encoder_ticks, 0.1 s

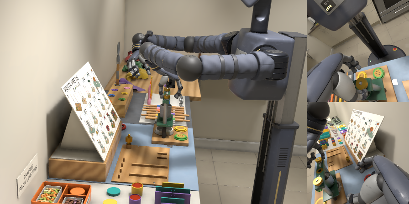R joints 63 65 -59 90 127 -69 -9, 502 -243 1057, -42 53 -73, 78 62 0, 62, tips 14 8 124, 24 85 125, 6 85 125, -10 40 66, -22 39 60. L joints 88 11 -89 83 125 -96 -97, 407 -22 1017, 0 0 -100, 99 16 0, 51, tips 15 -13 125, 24 -79 125, 6 -79 125, -10 -40 66, -22 -39 59. Torso joints 721. Base. Camera 717 1595 1521, -14 -94 -31, -99 13 6
2770,2783,1373,3069,3492,1258,1949,62,14,8,124,24,85,125,6,85,125,-10,40,66,-22,39,60,3051,2174,1036,2993,3468,959,945,51,15,-13,125,24,-79,125,6,-79,125,-10,-40,66,-22,-39,59,721,0,0,2048

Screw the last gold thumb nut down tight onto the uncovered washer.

2769,2785,1374,3071,3493,1259,1948,62,15,7,124,24,85,125,6,85,125,-10,40,66,-21,40,59,3051,2162,1037,3011,3465,976,974,50,15,-14,124,24,-79,125,6,-79,125,-10,-40,66,-21,-40,59,721,0,0,2048
